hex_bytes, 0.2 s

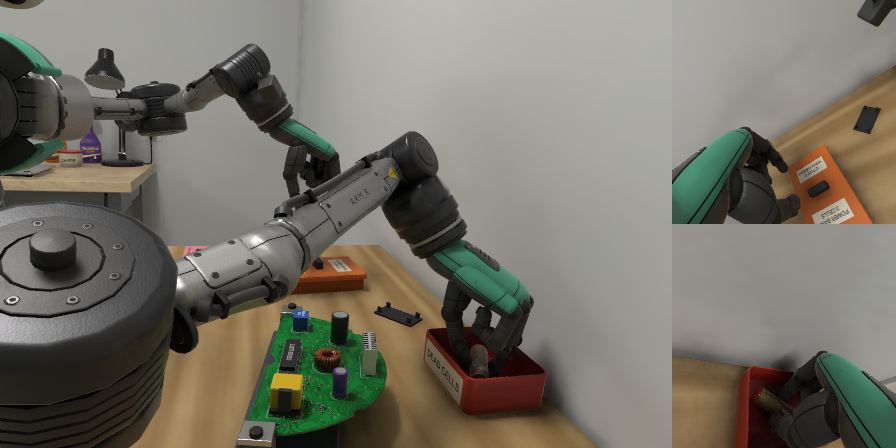R 166 246 441, -1 100 -1, 96 0 -28, 5, tips 15 33 124, 16 61 125, 7 45 63, -10 43 56, -22 42 50. L -29 142 712, 2 100 1, -94 2 -33, 15, tips 15 -28 124, 15 -71 125, 7 -44 69, -10 -42 60, -21 -39 54. Base. Camera 1071, 1 23 97, 100 -6 0

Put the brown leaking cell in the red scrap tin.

8027F881A800800800FFF8008008008008008008008008008008008008008008006F38F57207F28057FFD2180080080080A8108008007F0815801811828800800800800800800
